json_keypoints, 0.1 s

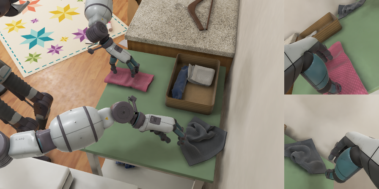R 983 -252 113, 44 0 -90, 90 1 44, 30, tips 21 33 153, 30 83 155, 6 83 155. L 664 133 49, 8 -1 -100, -100 5 -8, 81, tips 22 -8 153, 30 -109 155, 6 -111 154. Camera 1004 -855 1079, -16 63 -76, 97 23 -1
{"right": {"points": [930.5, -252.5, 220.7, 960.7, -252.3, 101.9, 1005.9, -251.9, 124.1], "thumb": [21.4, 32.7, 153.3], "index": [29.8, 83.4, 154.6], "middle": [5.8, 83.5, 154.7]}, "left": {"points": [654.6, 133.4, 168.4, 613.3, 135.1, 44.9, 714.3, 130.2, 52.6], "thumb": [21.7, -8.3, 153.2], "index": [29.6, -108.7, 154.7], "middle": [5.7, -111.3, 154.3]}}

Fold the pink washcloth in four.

{"right": {"points": [930.8, -252.7, 220.4, 960.9, -252.5, 101.5, 1006.3, -252.1, 123.8], "thumb": [21.4, 32.3, 153.7], "index": [29.8, 82.5, 154.6], "middle": [5.8, 83.9, 154.9]}, "left": {"points": [653.6, 133.6, 168.4, 614.9, 135.1, 45.0, 711.1, 130.5, 52.5], "thumb": [21.6, -10.3, 153.2], "index": [29.6, -104.7, 154.7], "middle": [5.7, -106.3, 154.3]}}
